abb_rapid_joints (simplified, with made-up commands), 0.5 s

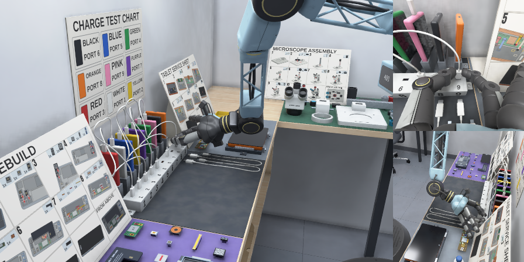R joints -18 75 -33 116 8 -65 125, 796 -182 68, 88 -25 -39, -27 -96 1, 9, tips 0 -16 175, 30 127 155, 0 16 178, -30 126 156. Torso joints 598. Base. Camera 640 1054 574, 7 -93 -36, -100 -8 1
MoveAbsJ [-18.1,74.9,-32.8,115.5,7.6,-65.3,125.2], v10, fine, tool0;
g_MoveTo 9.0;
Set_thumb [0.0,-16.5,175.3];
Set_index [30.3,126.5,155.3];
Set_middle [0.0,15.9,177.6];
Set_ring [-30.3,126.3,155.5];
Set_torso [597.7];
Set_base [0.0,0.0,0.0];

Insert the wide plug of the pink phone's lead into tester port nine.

MoveAbsJ [-18.0,75.2,-32.6,115.2,7.8,-65.3,125.1], v10, fine, tool0;
g_MoveTo 0.0;
Set_thumb [0.0,7.4,163.4];
Set_index [30.3,126.6,155.5];
Set_middle [0.0,-22.1,156.6];
Set_ring [-30.3,126.3,155.7];
